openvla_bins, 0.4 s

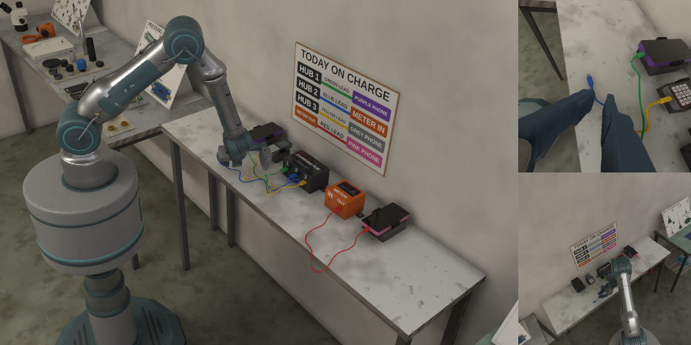R -90 -41 1943, -10 22 97, 99 -8 12, 17. Base. Camera 2024, 1 -80 -59

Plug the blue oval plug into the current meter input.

118 120 134 156 102 114 114 128 128 128
